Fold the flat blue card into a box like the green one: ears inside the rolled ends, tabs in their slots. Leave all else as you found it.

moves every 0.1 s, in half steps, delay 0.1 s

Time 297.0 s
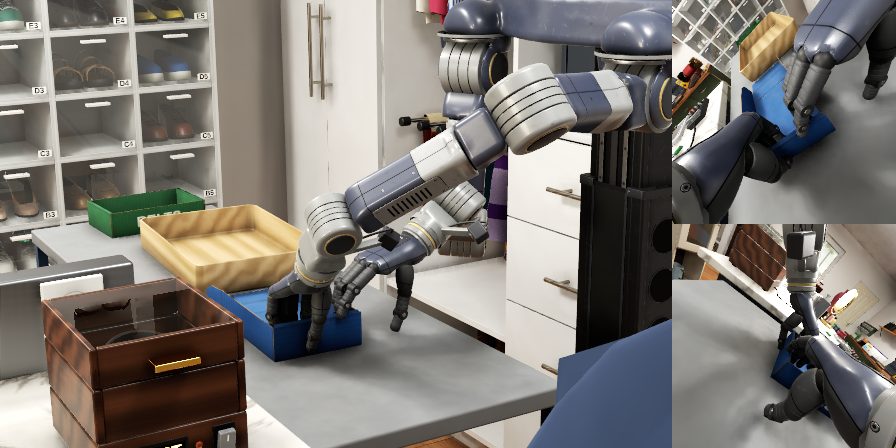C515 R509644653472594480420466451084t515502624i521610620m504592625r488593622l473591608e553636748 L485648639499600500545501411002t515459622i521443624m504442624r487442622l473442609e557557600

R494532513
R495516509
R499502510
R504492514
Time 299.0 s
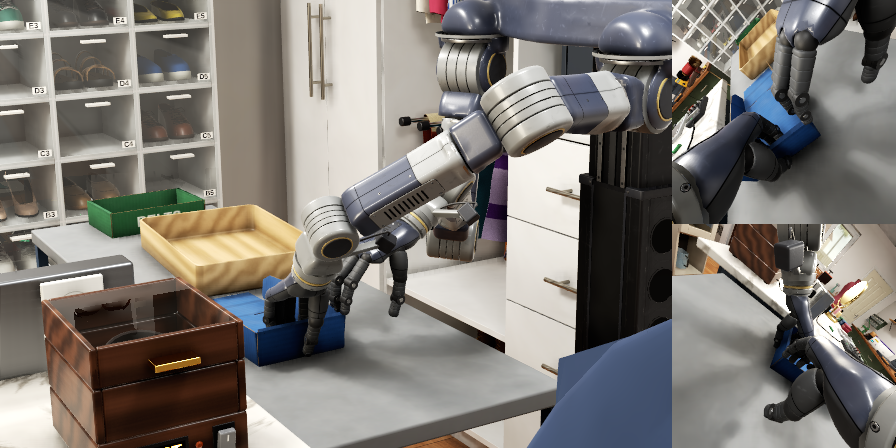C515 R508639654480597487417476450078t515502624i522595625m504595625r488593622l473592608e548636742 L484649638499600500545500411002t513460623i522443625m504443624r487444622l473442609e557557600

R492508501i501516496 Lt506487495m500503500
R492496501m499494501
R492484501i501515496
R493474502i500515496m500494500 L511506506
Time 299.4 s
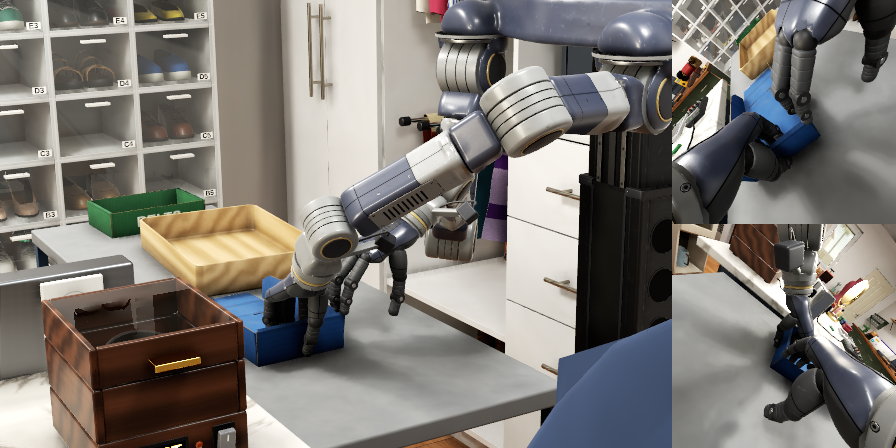C515 R508639654481598488417478450078t515502624i522595626m504594625r488593622l473592608e547635741 L484649638499600500545500411002t513460623i522443625m504443625r487444622l473442609e557557600

R496476502i500514496 L516508508
Ri499492501m500501499 L521506509t506487495r501500500
Ri499485503m500503500 L528506513
R502500501i499486503 L529506511
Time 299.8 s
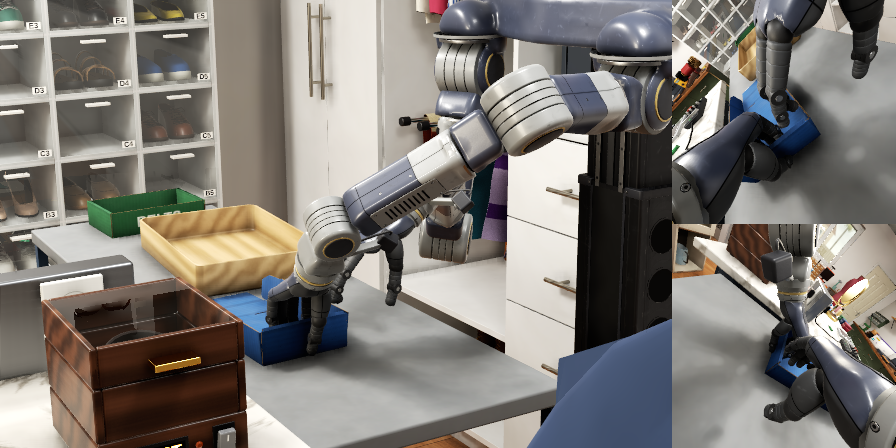C515 R507635654482598489416479450081t515502624i522606622m504589625r488593622l473592608e545635738 L486649639500600500545500410002t515460623i522443625m504443625r487445621l473442609e558556599

L525506510t504487495r500502499
L521508509
L513508506
hold
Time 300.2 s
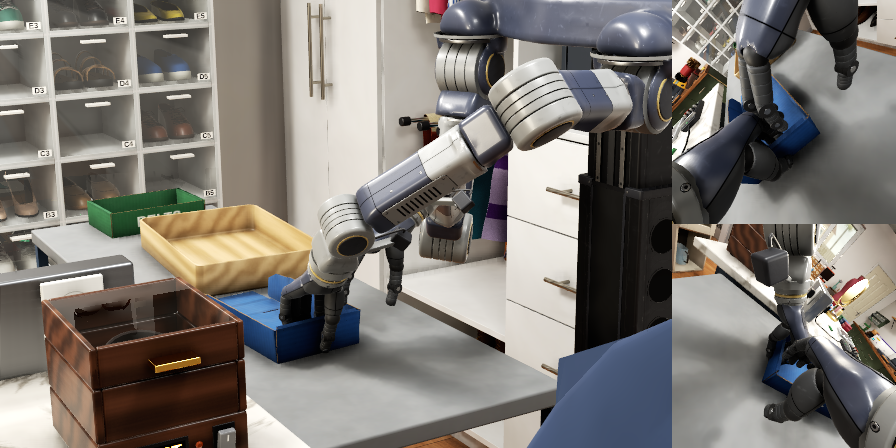C515 R507635654483598489416480450076t515502624i521593625m504592625r488593622l473592608e545635738 L490649641500600500545501411002t515460623i522442625m504444625r488445621l473442609e560554598

hold
R501506506m500501500 Lr499500500
R501510508m500502500
R501512508
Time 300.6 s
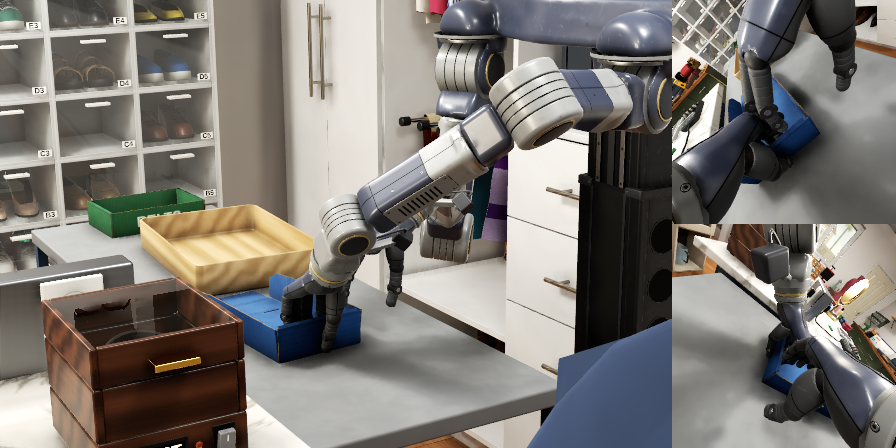C515 R507636655482598490416480450075t515502624i521592625m504592626r488593622l473592608e546635738 L491649642500600501545501411002t515460623i522442625m504444625r487445621l473442609e560554597

R502512504 Lr501501500
R502512504m500499500
R502514504m500499500
R502518504i500499500
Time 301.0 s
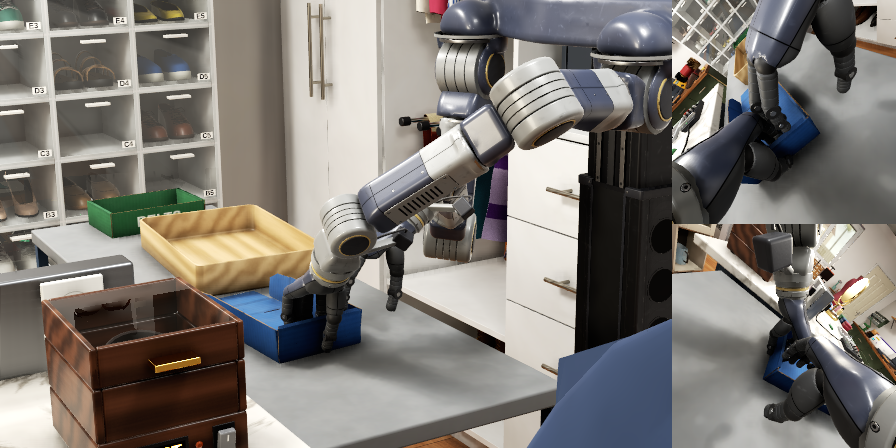C515 R507638655482598489416479450076t515502624i521593625m504592626r488593622l473592608e547635741 L491649642500600500545501411002t515460623i522442625m504444625r488445621l473442609e560554597

R502522504i500498500
R502528504
R502530504i500496501 Lt505486495
Ri501495501
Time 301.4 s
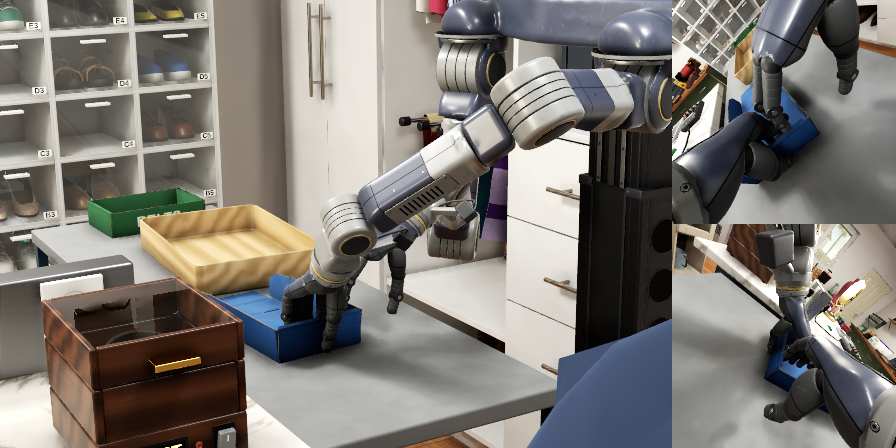C515 R507639656480597486417476450077t515502624i520596624m504592626r488593622l473592608e549636743 L491649642499600500545500411002t515460623i522442625m504443625r488445622l473442609e560554598

Ri501493502
R499526502i501492502
Ri501491502
hold
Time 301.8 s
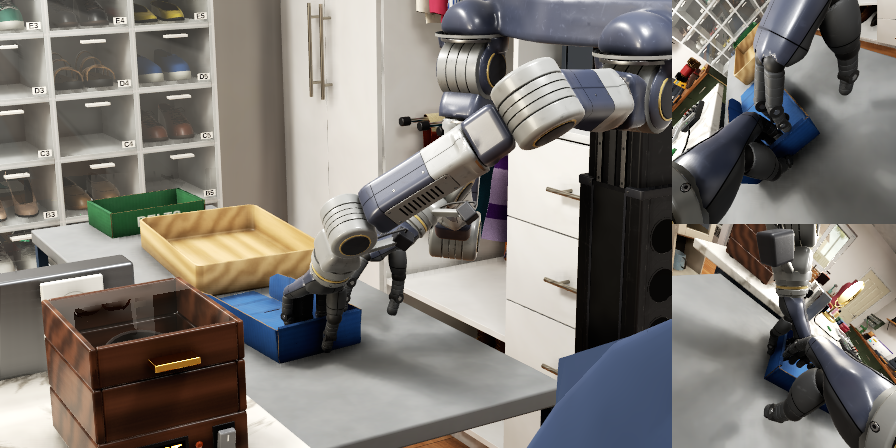C515 R507639656479597486417475451077t515502624i521595625m504592626r488593622l473593608e549636744 L491649642499600500545501411002t515460623i522442625m504443625r488445622l473442609e560555598

Ri501491501
Ri501490501
hold
R500528503i501490501
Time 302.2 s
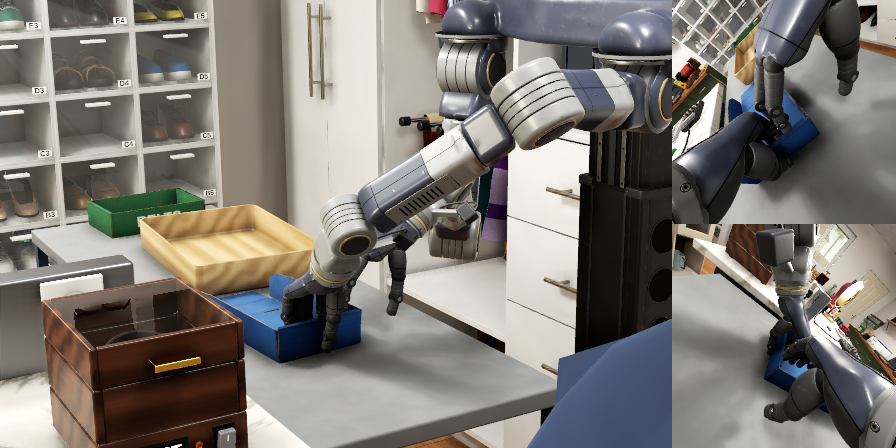C515 R507639656479597486417474451077t515502624i521595625m504592626r488593622l473593608e549636744 L491649642500600500545501411002t515460623i522442625m504443625r488445622l473442609e560555598

R502534504i501489502 Lt506486495r499500500
R503542505
R505546507
R503552505i501487501
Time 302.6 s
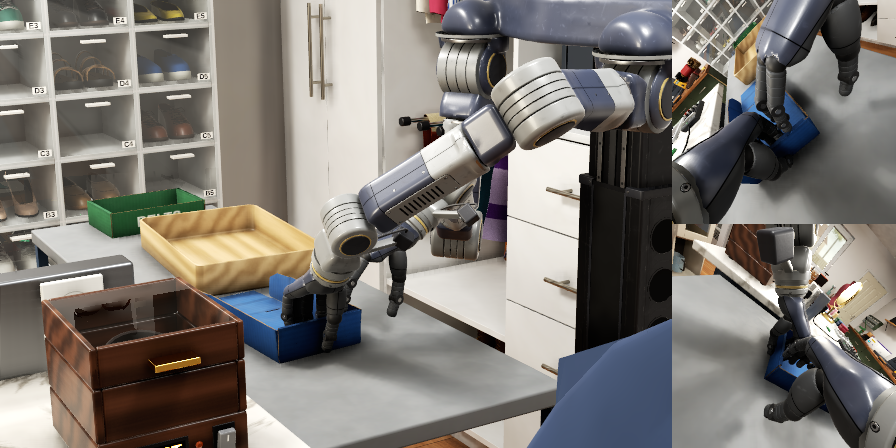C515 R507640656478596484417473451078t515502624i521596625m504592626r488593622l473593608e550636745 L491649642499600500545500411002t515460623i522442625m504443625r487445622l473442609e560555598

R501556506i501485501 L506508502
R501560506i501483501
R501562506i501481502 Lr501502499
R501564506i500479502
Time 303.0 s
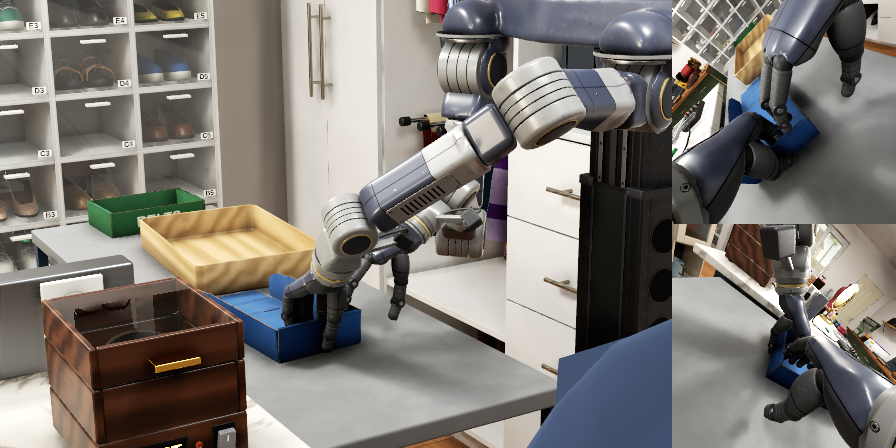C515 R508641656475595482418470452079t515502624i521600624m504592626r488593622l473593608e552636747 L491649642499600500545500411002t515460623i522442625m504443625r487445622l473442609e560555598

Ri500476503
Ri500474503 Lm500503498r500501500
Ri500472503
R497560503i500470502
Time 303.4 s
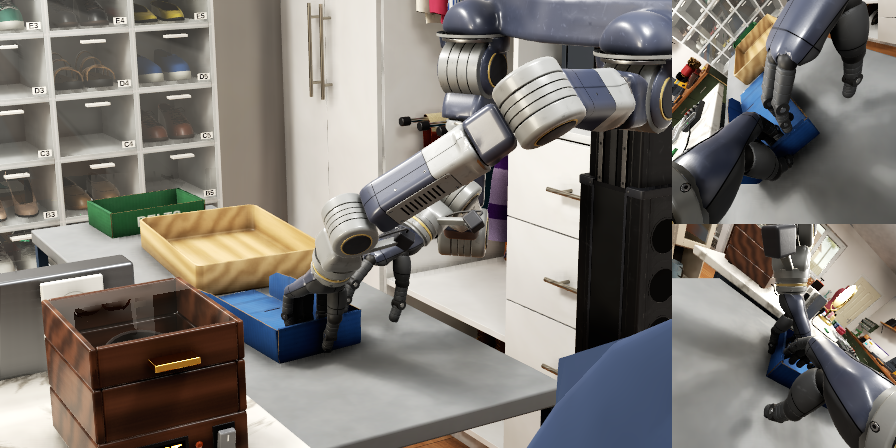C515 R508641656474595481418468452080t515502624i522601624m504592626r488593622l473593608e553636749 L491649642499600500545500411002t515460623i522442625m504443625r487445622l473442609e560555598

Ri500468502
Ri499467501
R499556504i499466501 L506506502t504491497i500504499m500502499
R499542504i499464500 L506504502t501499500i500501500m500501500r500501500
R499530504i500463500 L504500501t500501500i500499500m500499500r500499500l500499500
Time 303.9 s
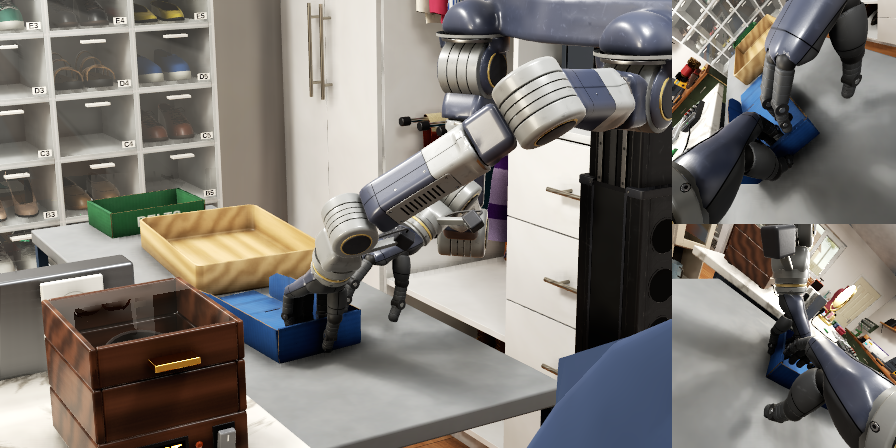C515 R508641656475595481418468452079t515502624i521599624m504592626r488593622l473593608e553636749 L491649642499600500545500411002t515460623i522442625m504443625r487445622l473442609e560555598

R501522506 L504496501t500503500i500497500m500497500r500497500l500497500
R505512507i499465498 L500490497498498499500t500500499i500500499m500499500r500499500l500499500
R509496508 L488482490500492500500t500501500i500499500m500499500r500498500l500498500
R511478506 L486482488500490500500t500507500i500494500m500494500r500491500l500493500
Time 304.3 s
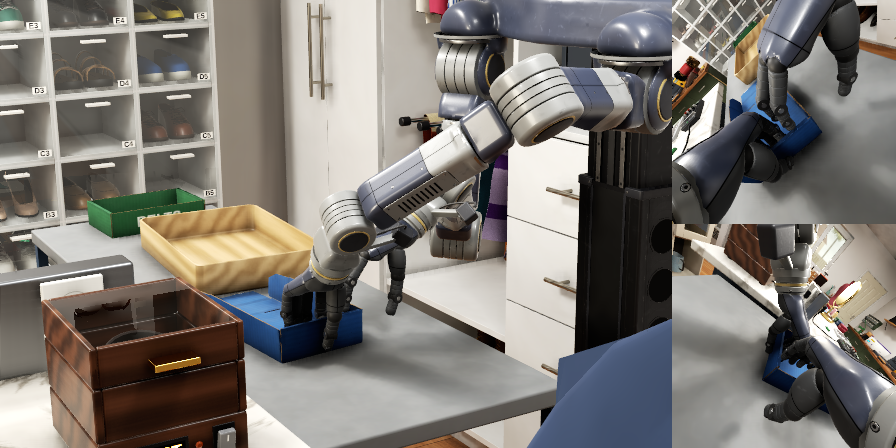C515 R507639656478597485417474451072t515502624i522585626m504592626r488593622l473593608e550636745 L491647641500600500546500411006t515462623i522440625m504441625r487443622l473440609e560553598

R507460504i499484498e464490465 L499490492t500511501i500492500m500492500l500491500
R504450493501494498500t500501500i500510502m500499500r500498500l499500500 L517498488t500508501i499495500m500494500r500492500l500494500
R507462472496484502500i500524502l499500500 L533500470t500508500i499496500m500494500r500494500l500494500
R513474453492476504500t500502500i500522501m500498500r500497500l500499500 L542500452t500507500i499496500m500495500r500494500l500494500
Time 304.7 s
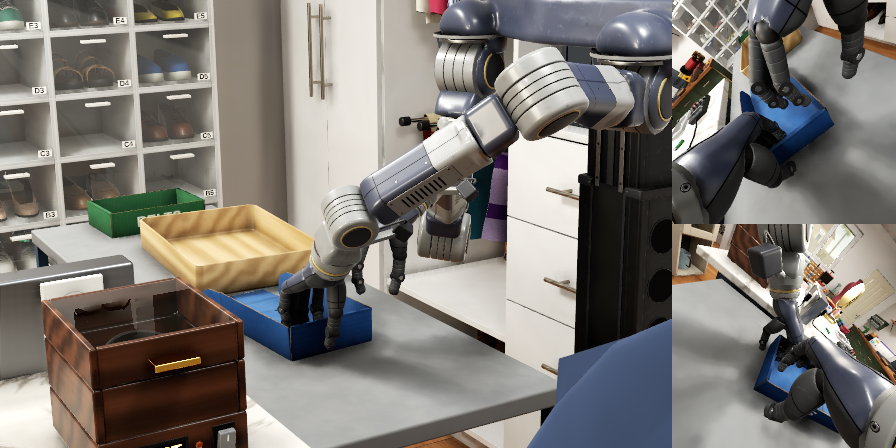C515 R508630655481597487418477448064t515502624i521571625m504592626r488592621l472592608e545635739 L492645638500600500549500413023t515471624i521433625m504434625r487434622l473432609e562551597

R514480446489472507500i500513500 L543500445t500506500i500495500m500495500r500495500
R503484456488470505500t500503500m500497500r500498500 L543500445t500505500i500495500m500495500r500495500l500495500
R482490485488470505500i500501500l500502499 L542500446t500504500i500496500m500496500r500496500
R460494511488472505500i500501500m500499500r500498500l499501500 L542500449t500506500i500495500m500495500r500495500l500495500
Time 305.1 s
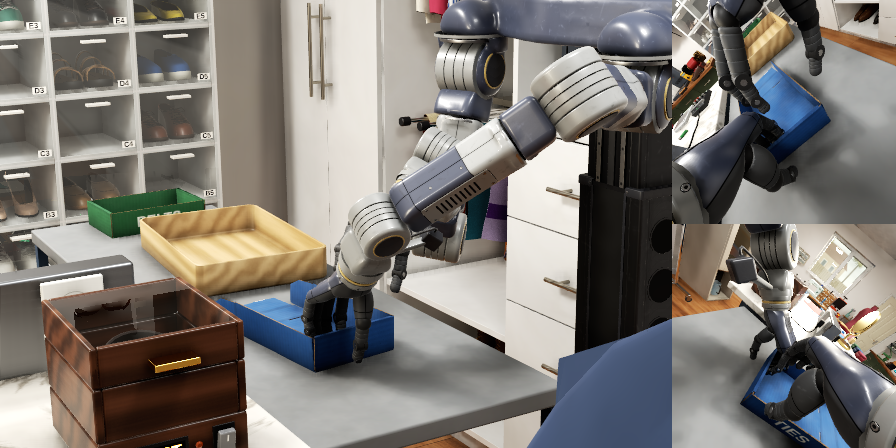C515 R509626644482595476432470433069t515505624i521588626m504589626r488589621l473588610e542634736 L501645625500600500549500413036t515478624i521427625m504427625r487427622l473425609e572550591

R449496527488472505500t500511500i500495500m500497500 L542500449
R443496531488472505500t500503500i500497500r500497500l499501500 L541500448t500506500i500496500m500495500r500495500l500495500
R443498531488472505500t500510500i500496500m500496500 L542500446i500497500
R443498528488472505500t499498500i500500499m500498500 L533500460498496499500t500504500i500496500m500496500r500496500l499496500
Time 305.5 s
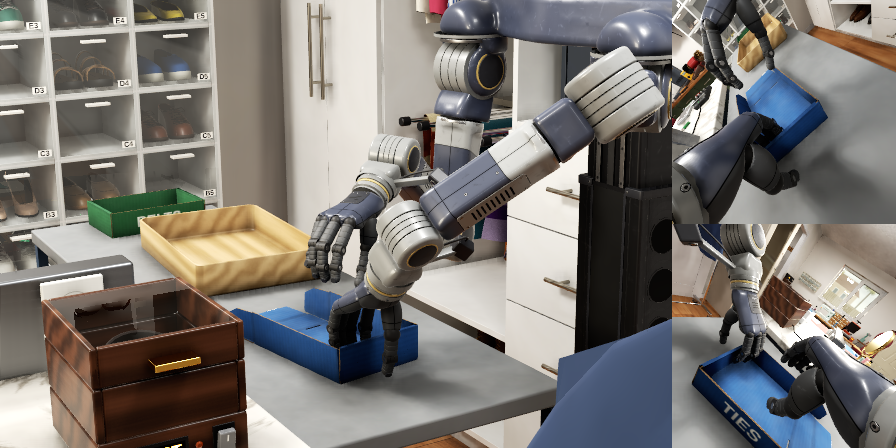C515 R498625649485592464449461423060t515511625i521585626m504586626r488587621l472588609e545635743 L510645613500600500549500413048t515485624i521422625m504422625r487421622l473419609e582551586

R443498525488472505500i500499500r500498500l500498500 L509498495497490497500
R442500520486470507500t500497500i500499500m500498500r500497500 L488496524495484496500t500503500i500497500m500497500r500496500l500497500
R441502508486470507500 L478496536494482498500
R440504500488472505500t500501500m500499500r500498500l500498499 L478498536494482498500t500504500i500497500m500496500r500496500l500497500
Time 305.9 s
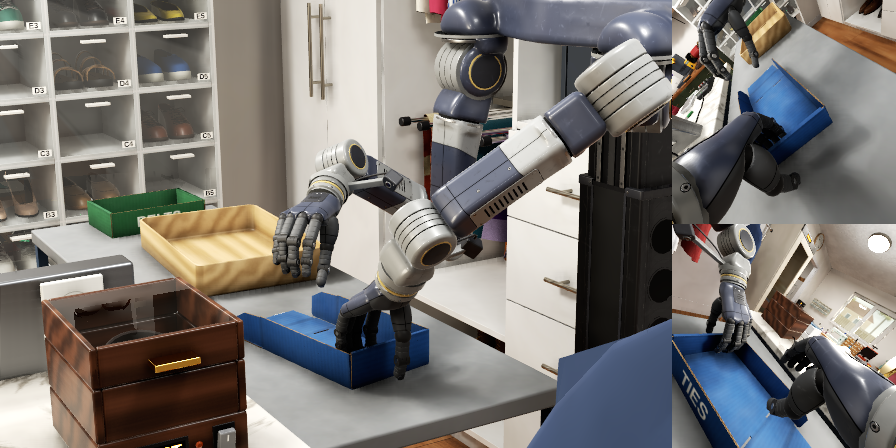C515 R485625653490587452469452418059t515510625i521584626m504584626r488584621l472586610e543635745 L511645612502600498557497418055t515488624i521418625m504418625r487417622l472415609e584548586

R440504494488472505500t500510499i500495499m500497499 L482498532495482496500i500497500
R440504494488472505500t500500499i501500500m500499500r500498500l500497500 L485502527495484496500l500498500
R440504494489470507500t501510499i500494500m500496500l500499500 L490514518
R440504494488470508500t500499500i500498500m500499500l500498500 L497526510
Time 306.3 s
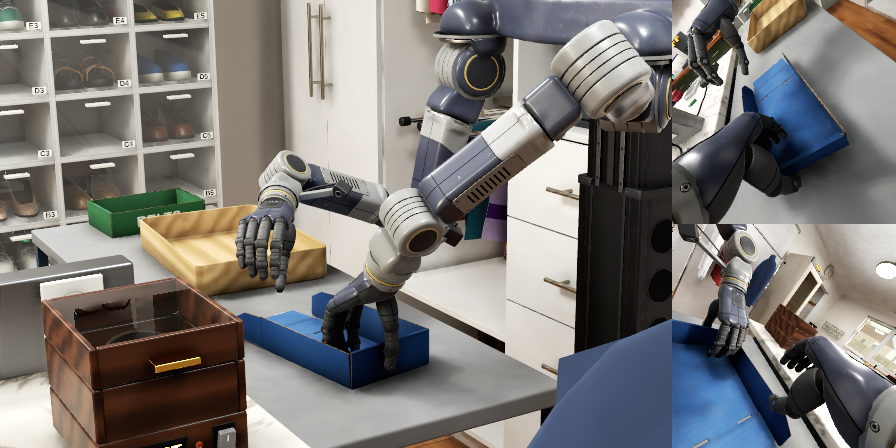C515 R471626651498583444489444418052t515515624i521582625m504582625r488582621l472583609e531631743 L507646619505600495566493425061t515491624i521415625m504415625r487414622l472412609e578543589

R440504494486472507500t500504500i500497500r500498500 L501530506
R450504495491478505500t499497501i500501500m500499500 L502524501
R473502498495488503500 L503524500
Rt500497500 L504524498m500497501
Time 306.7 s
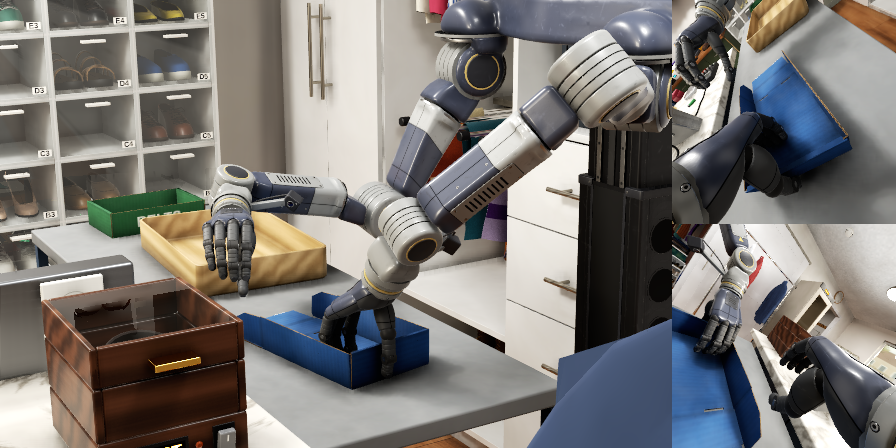C515 R460626650505578437507437423048t515516624i521579625m504580625r488580622l472582609e516623739 L506648620504600496566495425060t515492624i521418625m504417624r487414622l473412609e577546589

R498502499 Lt501499500i500496501
Li499495501m500496501
R496516492501498498500 Lm500495502
R489552473501492498500 Li499494502
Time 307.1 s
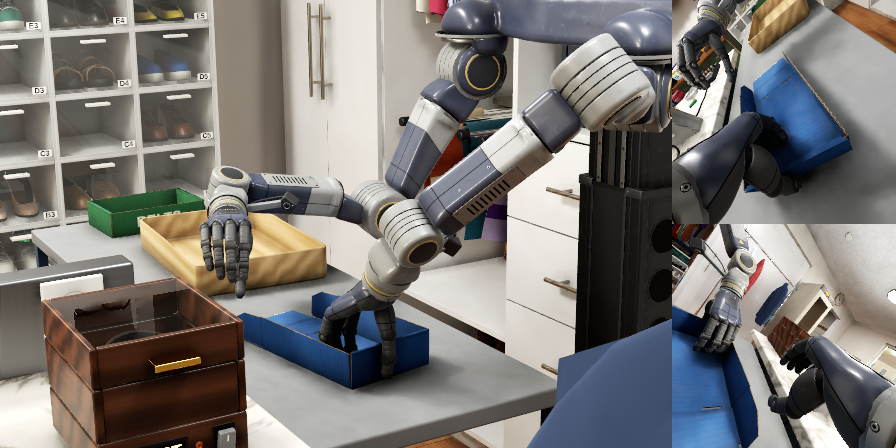C515 R459627649506578437508437423050t515514624i521579625m504579625r488580622l472582609e515623738 L506649620503600497566496425060t515492624i521418625m504417624r487414622l473412609e577547589

R490574468500486500500 Lm500494502
R510562491500484500500 Lt500498501i499493501
R534536518500480500500 Li499492500m500494501
R550514531500474500500 Lt500499500m500494501
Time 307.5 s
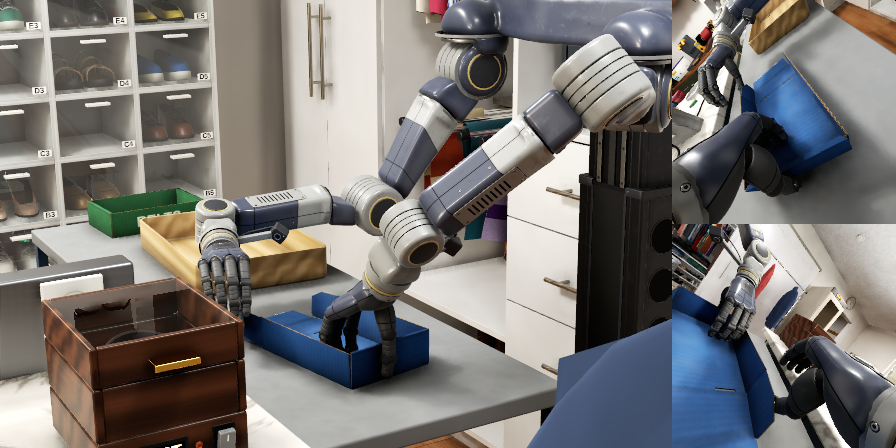C515 R461640646513578438516437424050t515514624i521579625m504579625r488580622l472582609e512619734 L506648620503600498566496425060t515492625i521418626m504416625r487414622l473412609e578547588

R556500523500472500500t500499500i500501500m500501500r499501500l500501500 Li499492500m500494501
R558498502498472499500 Li499491500
R554498485495474496500t501498500i500502500m500502500r500502500l500502500 Lm500494501
R541498472493482496500t501498500i500501500r500501500l500501500
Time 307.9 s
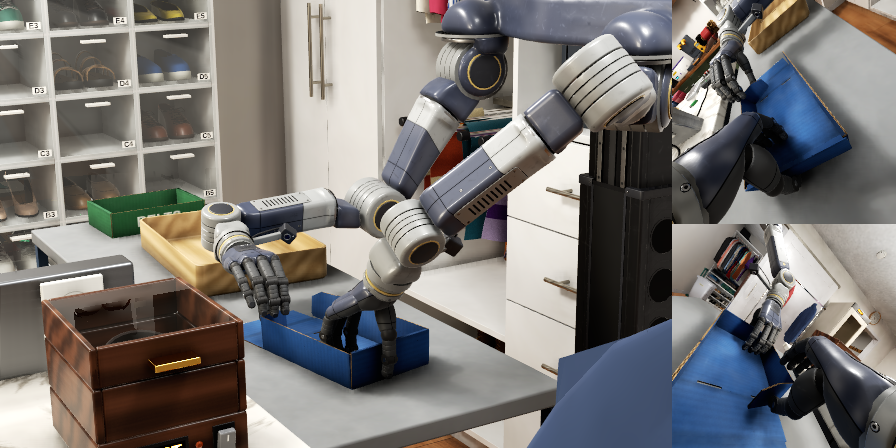C515 R474640649526577441531436430051t514513624i521580625m504580625r487581622l472583609e513621735 L506648620503600497566496425060t515491624i521417626m504416625r487414622l473412609e578547588

R525498466493490496500t501497500i500502500m500502500r500502500l500502500 Li498491500m500494501
R513498466493496496500r500501500 Li498490499
R503498466493500496500 Lm500494501
R496500471t501500501 Lt500501500
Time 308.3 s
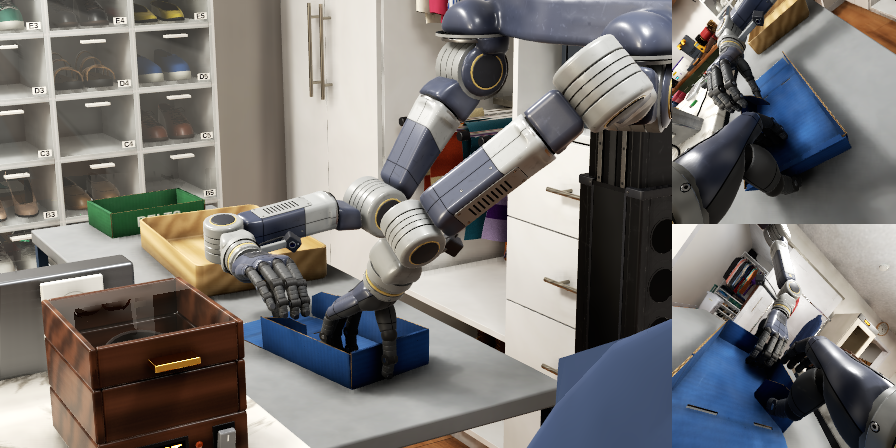C515 R479640641532573439534431436057t515510624i521582625m504582625r487582621l472585609e513619731 L507648619503600497566496425060t515491624i521416625m504415625r487414622l473412609e578547588

R494500479 Li498490500m500494502
R493500489t500501501
R490496509503496500500t500504500i500497500m500497500r500497500l500497500 Li498489500
R474482544511488506500t499503499
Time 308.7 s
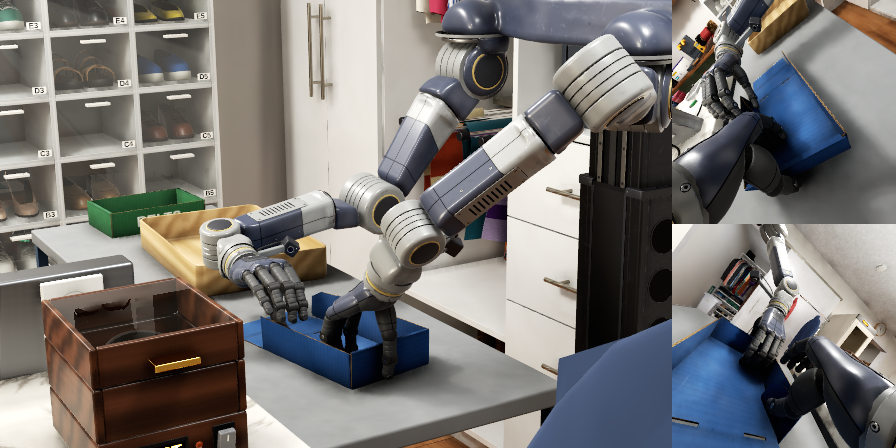C515 R478639638532572439534431436057t516510625i521582625m504582625r487582621l472585609e511617728 L507648619503600497566496425061t515492624i521416625m504415625r487414622l473412609e578547588

R468472567514482509500t499503499m500498500
R483474564509482505500i500498500m500499500
R502480557504484501500t500508500i500495500m500498500e487496525 Li498489500
R511480553500486500500t500501500i500499500m500499500
